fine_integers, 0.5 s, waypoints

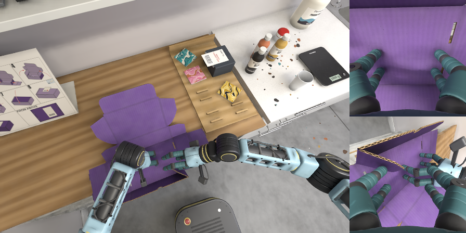R 459 132 984, 10 76 -64, 8 64 76, 65, tips 19 -42 131, 19 40 131, -19 40 131, -19 -40 131. L 499 251 916, 0 0 -100, -5 100 0, 87, tips 19 52 131, 19 -51 131, -19 -52 131, -19 52 131. Base. Camera 377 156 1638, 37 -12 -92, -29 -96 1
45891,13235,98448,1814,27964,13003,6500,1856,-4156,13085,1857,3965,13109,-1857,3995,13099,-1857,-3971,13124,49867,25057,91598,-740,31394,14,8706,1863,5177,13107,1857,-5149,13086,-1857,-5158,13087,-1857,5170,13086,0,0,0

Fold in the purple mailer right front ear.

44755,15821,97908,1855,27925,13014,6203,1858,-3826,13084,1857,3993,13110,-1857,4026,13100,-1857,-3909,13123,49789,25123,90660,-666,31394,-26,7233,1844,4786,13199,1857,-4931,13228,-1857,-5098,13112,-1857,5221,13113,18,27,1
